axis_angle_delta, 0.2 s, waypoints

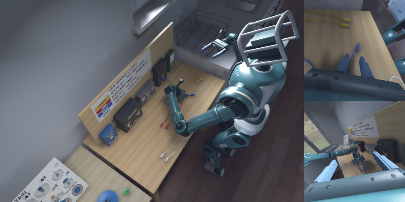R 365 -128 336, 42 90 -16, 87 -44 -23, 110. L 414 57 62, -25 -65 -72, -93 36 0, 32. Base. Camera -8 919 1314, 39 -44 -81, -81 -58 -7

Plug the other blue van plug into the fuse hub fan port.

right position: 0.0 0.0 0.0
left position: -1.0 -1.7 -0.8; rotation: 0.02 0.03 1.00 0.2
base: 0.0 0.0 0.0
